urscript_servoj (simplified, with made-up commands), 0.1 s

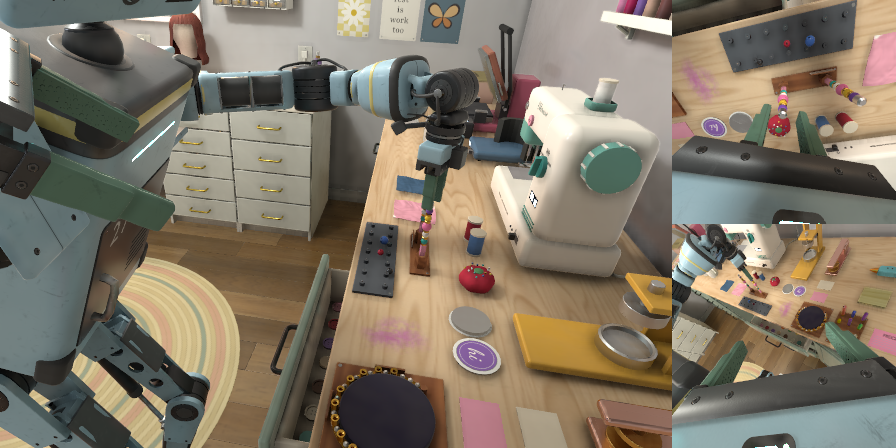R joints 36 81 59 136 -55 94 35, 268 -319 410, 62 48 -62, 49 -86 -17, 110. L joints 114 17 -81 62 -93 99 -170, 617 133 166, 0 -1 -100, 56 83 -1, 36. Torso joints 441. Base. Camera 406 -601 529, 3 86 -50, 100 -1 4
right: servoj([0.6245, 1.4113, 1.0300, 2.3757, -0.9547, 1.6348, 0.6038])
right: rq_move(0)
left: servoj([1.9948, 0.3046, -1.4092, 1.0755, -1.6193, 1.7305, -2.9614])
left: rq_move(171)
set_torso([0.441])
set_base([0.000, 0.000, 0.0000])

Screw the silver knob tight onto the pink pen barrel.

left: servoj([2.0181, 0.3028, -1.3994, 1.0738, -1.6082, 1.7550, -2.8615])
